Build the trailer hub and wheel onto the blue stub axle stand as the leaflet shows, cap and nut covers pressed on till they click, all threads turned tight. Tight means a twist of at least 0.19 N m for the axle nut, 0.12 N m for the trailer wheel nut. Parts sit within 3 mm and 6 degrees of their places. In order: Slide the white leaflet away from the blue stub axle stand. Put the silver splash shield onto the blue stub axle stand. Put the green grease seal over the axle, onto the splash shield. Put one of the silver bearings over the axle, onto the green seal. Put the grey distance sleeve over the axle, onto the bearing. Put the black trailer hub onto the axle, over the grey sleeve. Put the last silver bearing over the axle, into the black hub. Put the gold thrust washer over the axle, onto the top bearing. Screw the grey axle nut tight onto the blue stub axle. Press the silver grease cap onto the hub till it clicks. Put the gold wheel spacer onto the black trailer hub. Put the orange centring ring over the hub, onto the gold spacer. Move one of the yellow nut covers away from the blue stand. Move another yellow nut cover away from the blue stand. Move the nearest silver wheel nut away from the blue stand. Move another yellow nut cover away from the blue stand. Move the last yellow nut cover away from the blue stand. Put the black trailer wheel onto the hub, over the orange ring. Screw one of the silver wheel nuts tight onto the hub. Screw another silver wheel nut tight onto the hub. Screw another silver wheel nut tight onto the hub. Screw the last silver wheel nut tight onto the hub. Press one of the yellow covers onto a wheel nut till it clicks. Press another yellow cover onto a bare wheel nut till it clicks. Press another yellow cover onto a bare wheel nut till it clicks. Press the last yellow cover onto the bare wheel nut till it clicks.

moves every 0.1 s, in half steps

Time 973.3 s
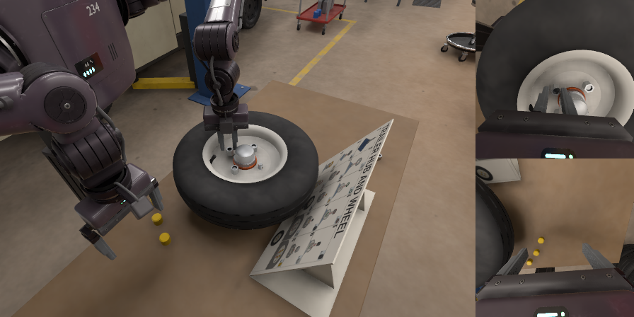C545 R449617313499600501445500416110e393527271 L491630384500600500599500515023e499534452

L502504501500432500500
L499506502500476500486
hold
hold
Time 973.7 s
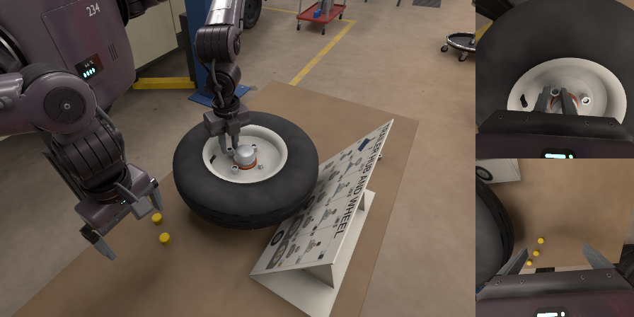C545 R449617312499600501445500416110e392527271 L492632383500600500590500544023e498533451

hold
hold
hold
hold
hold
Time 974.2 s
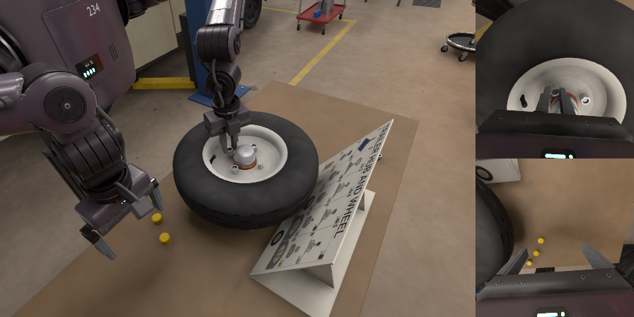C545 R449617313499600501445500416110e392527271 L492632383500600500590500544018e498533451

L497500501500548500500e498486495
L497500501500598500500
L497500501500614500500e494474489
L499500502500614500500
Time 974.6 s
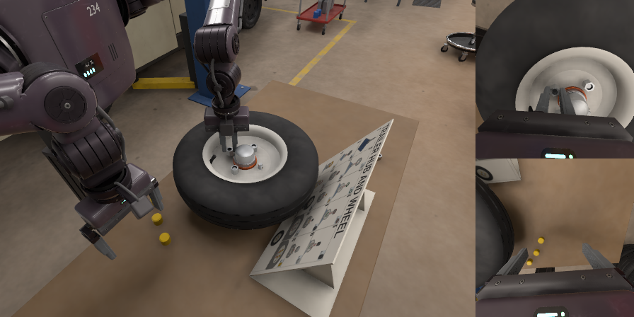C545 R449617313499600501445500416110e392527271 L492632383500600500600500499018e497529449

L499500502500614500500
L497500501500614500500e491472485
L497500501500616500500
L497500501500616500500
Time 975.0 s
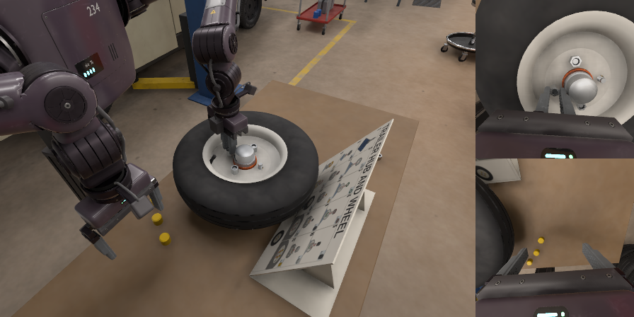C545 R449617313499600501445500416110e393527271 L492632383500600500555500416018e496523446

L497500501500614500500e490474484
L497500501500614500500
L497500501499616502500
L499500502499616502500e494490493
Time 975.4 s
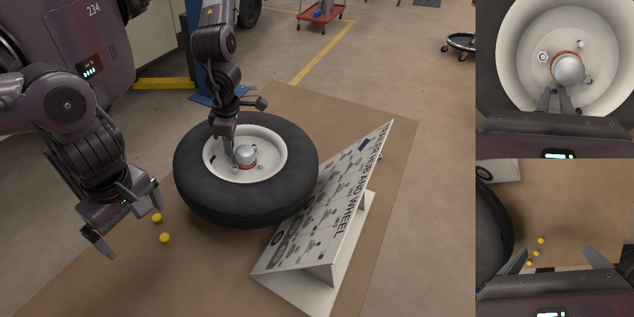C545 R449617313499600501445500416110e393527271 L492632383500600500471500404018e493517444

L497500501500614500500
L497500501500614500500e503504499
L497500501500616500500e505510502
L499500502499614502500e502504501
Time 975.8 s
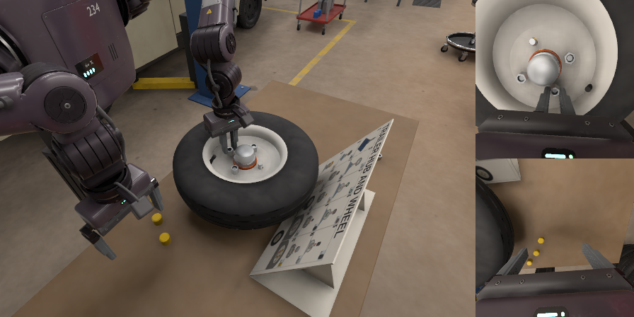C545 R449617313499600501445500416110e392527271 L492632383500600500408500461018e493517443

L497500501499614502500e501500498
L497500501500614500500e501500498
L499500502500616500500e504506502
L499500502499616502500
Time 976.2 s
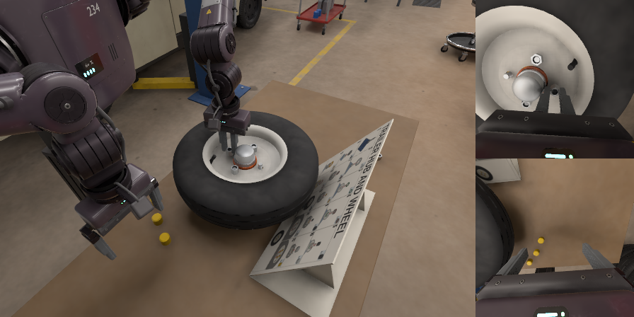C545 R449617313499600501445500416110e392527271 L492632383500600500406500535018e493517443

L499500502499614502500e501502498
L499500502500614500500
L499500502500614500500
L499500502500608500510
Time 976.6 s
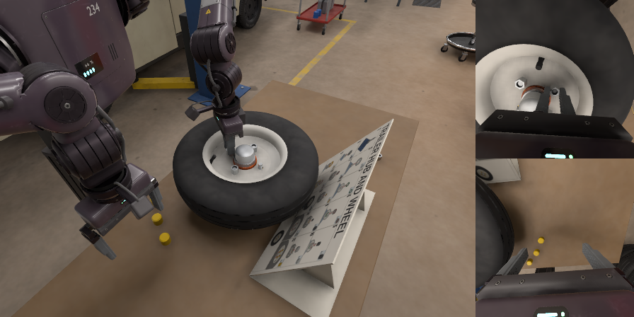C545 R449617313499600501445500416110e393527271 L492632383500600500477500597018e491514441

L499500502500566500505
L499500502500524500500
hold
hold
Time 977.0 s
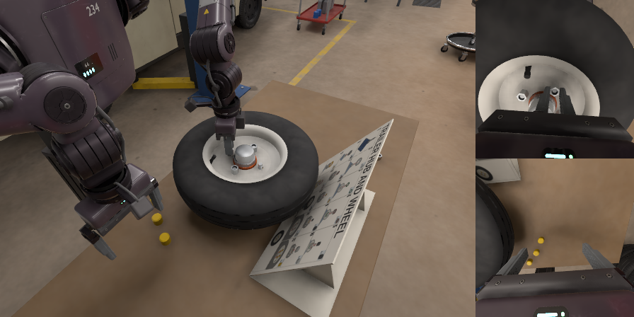C545 R449617313499600501445500416110e393527271 L492632383500600500507500600018e490512440

hold
hold
hold
L498498504
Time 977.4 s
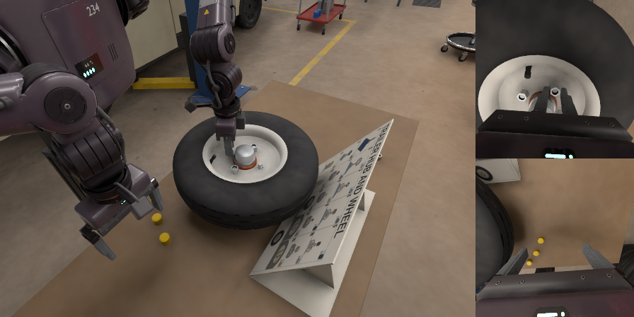C545 R449617312499600501445500416110e393527271 L492632383500600500507500600023e490512440

L498494504500498500500
L497490503500488500500
L496492505500448500500
L493496506500406500500
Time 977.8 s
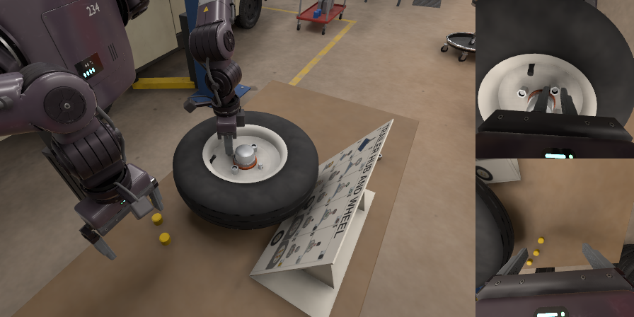C545 R449617312499600501445500416110e393527271 L491631383500600501489499599023e491513441

L496500505498386499500
L498500504498382499500
L498500504500382500500
L497498501500384500500
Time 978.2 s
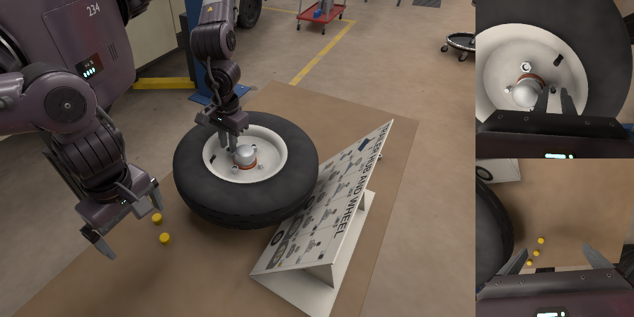C545 R449617313499600501445500416110e393527271 L491631384500600500417500555023e494520446

L497498501500384500500
L499500502500382500500e509526509
L498500504500382500500
L498500504500382500500
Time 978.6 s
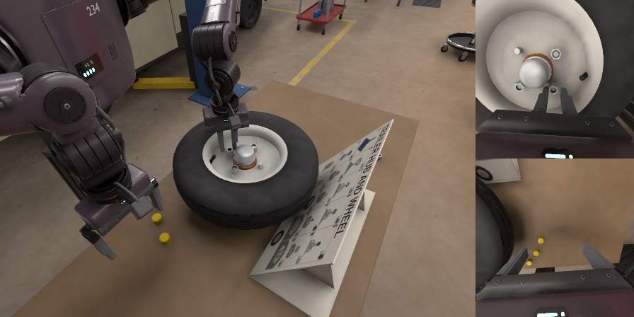C545 R449617312499600501445500416110e392527271 L491631384500600500405500470023e497526449

L499500502500382500500
L499498502501384498500e506522505
L495498502501382498500
L489500500500390500500
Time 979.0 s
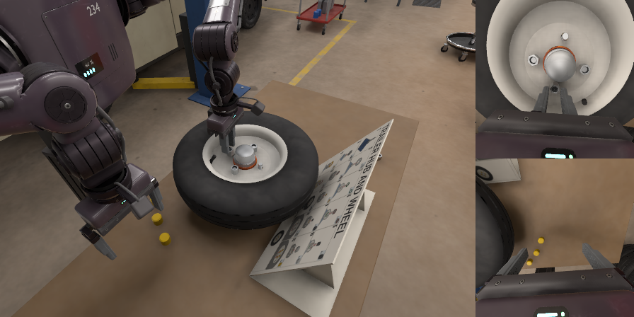C545 R449617313499600501445500416110e393527271 L491631384500600500464500407023e498532451

L491508500500432500500
L497512503500478500486
L498510504
hold
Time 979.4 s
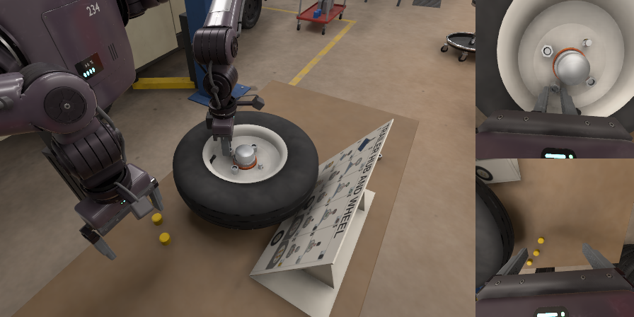C545 R449617313499600501445500416110e392527271 L490633384500600500493500400023e499535451

hold
L499498502
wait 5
L500498500
hold
hold
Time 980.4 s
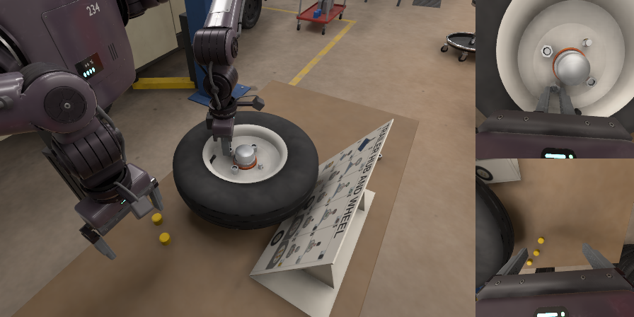C545 R449617313499600501445500416110e393527271 L490633384500600500493500400018e499535451

L501498503498542499500e497486497
L502498505498586499500
L502498505500602500500
L504498506500604500500
